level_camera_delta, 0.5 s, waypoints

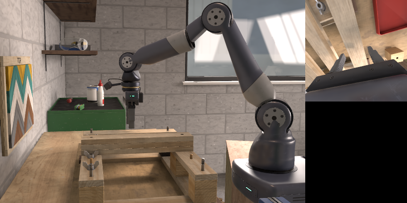R -80 239 1256, -1 100 0, -17 0 99, 72. Base. Camera 403, 0 13 99, 100 -1 0

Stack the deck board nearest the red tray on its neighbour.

R500530500500500499500 B500500500
